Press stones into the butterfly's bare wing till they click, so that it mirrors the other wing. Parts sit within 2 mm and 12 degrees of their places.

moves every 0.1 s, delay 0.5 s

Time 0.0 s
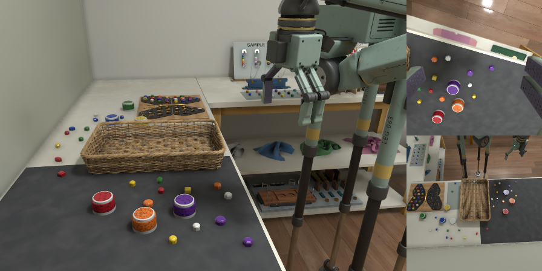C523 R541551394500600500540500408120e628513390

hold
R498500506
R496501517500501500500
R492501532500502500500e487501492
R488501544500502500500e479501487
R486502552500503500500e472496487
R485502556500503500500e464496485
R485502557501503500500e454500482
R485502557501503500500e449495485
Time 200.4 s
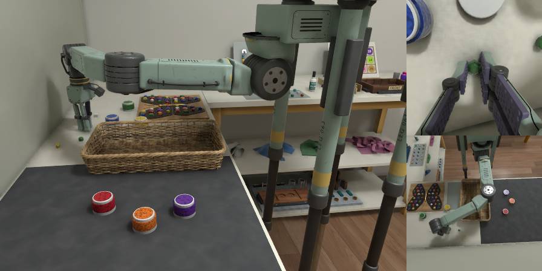C523 R397605512500600500475500403016e453542442

R522468519499494500500
R533478528499493500500
R540490533500493499500
R542498535500493499500
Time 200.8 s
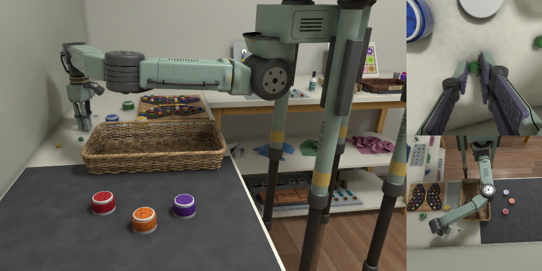C523 R397600513500600500476500403016e453540442

R543499537500494499500
R543500537500494500500
R543500536501493500500
R542501536501493500500
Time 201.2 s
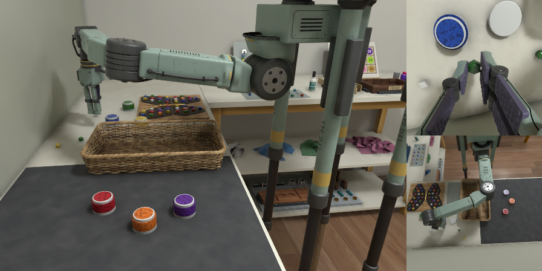C523 R409591523499600500485499401016e454535444

R542500536500493499500
R543500537500494499500
R544500537500494500500
R543503536501493500500
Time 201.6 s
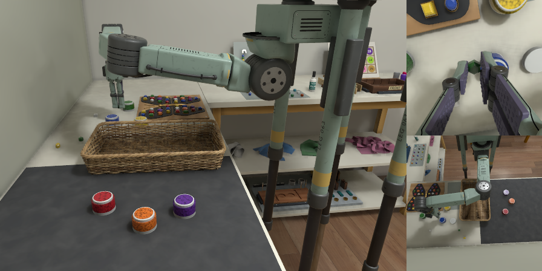C523 R427591538499600499494499400016e453533452

R538506532501493500500
R527514522500494499500
R513518511500496499500
R503514503
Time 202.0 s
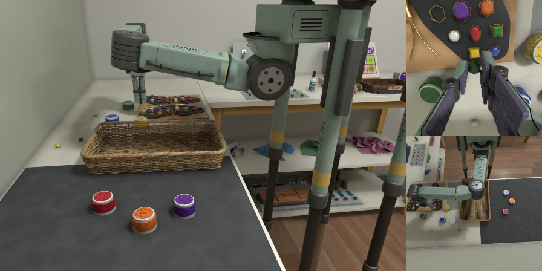C523 R442591551500600499502499400016e453532460

R501506501501499500500
hold
hold
R499505499
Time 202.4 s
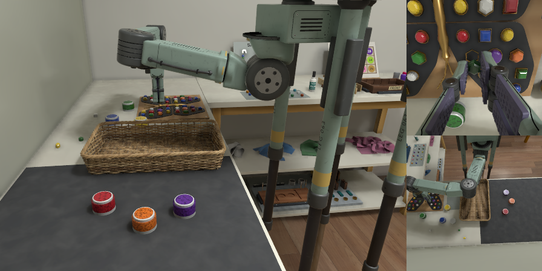C523 R456595562500600499511499401016e454532472

R498509499
R499510500
R499508500
R500511500
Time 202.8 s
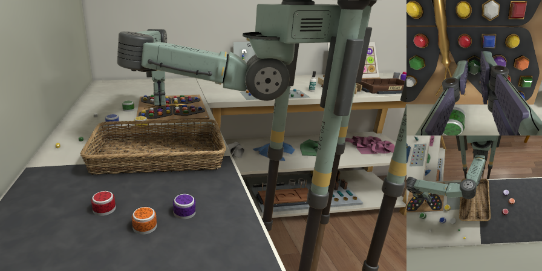C523 R456597563500600500513500401016e454534472

R500513500
R500512500
hold
R499507500
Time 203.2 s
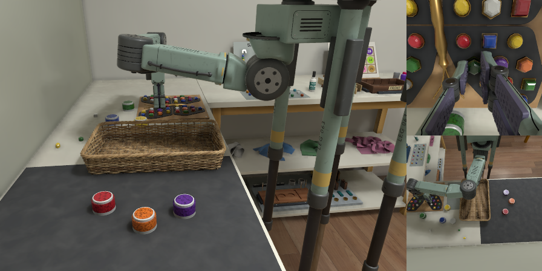C523 R456601563500600500513500401016e454536472

R499503499
R500501500
hold
R500501500
hold
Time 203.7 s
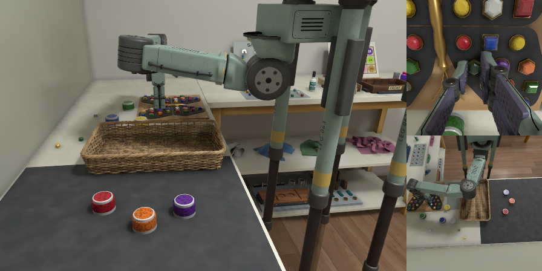C523 R456601563500600500513500401016e454536472

R500501500500500500510
R500501500500500500505
hold
hold
hold
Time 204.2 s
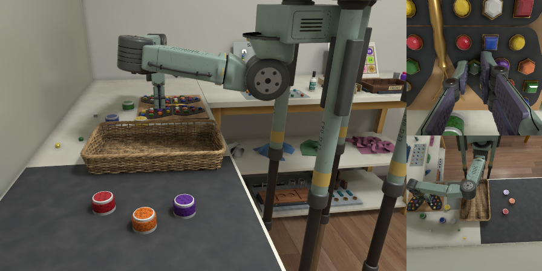C523 R456601563500600500513500401016e454536472

hold
R500492500
R501481500500500500540
R506468501500500500540
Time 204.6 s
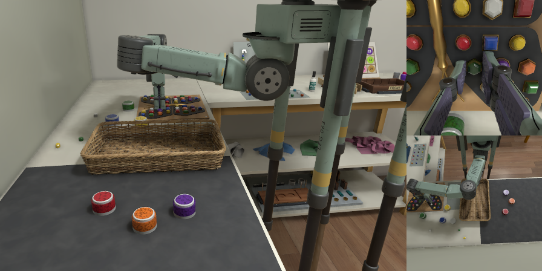C523 R456602563500600500513500401021e454536472

R514462503500500500540
R526463507500500500540
R535468509499500500540
R541474510499500500540
R544478510500500500540
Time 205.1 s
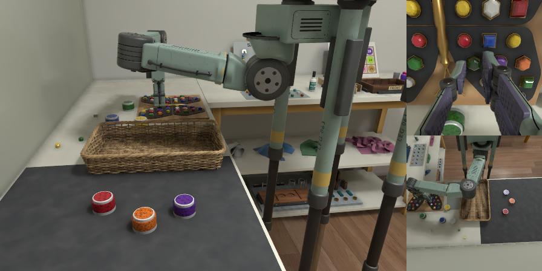C523 R456597563500600500513500401023e454535472

R544481510500500500540
R542483510500500499540
R534487509500500499540
R524490506500500499535
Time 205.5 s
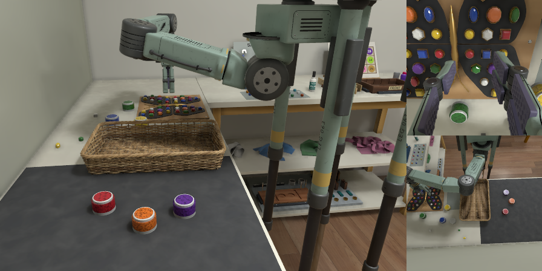C523 R470581566500600500513500401059e457525477

R512495503
hold
hold
R500500500
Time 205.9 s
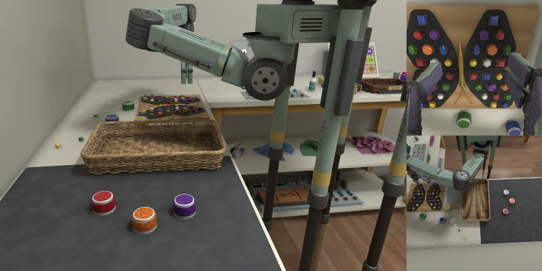C523 R487574570500600500513500401094e460520484

hold
hold
hold
hold
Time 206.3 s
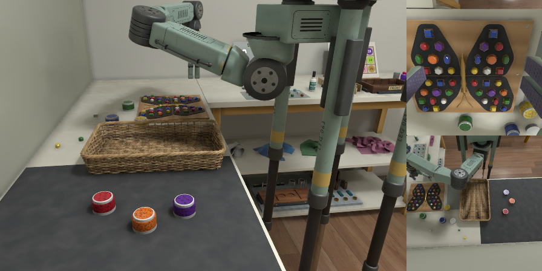C523 R490573571500600500513500401120e461519485

hold
hold
hold
hold
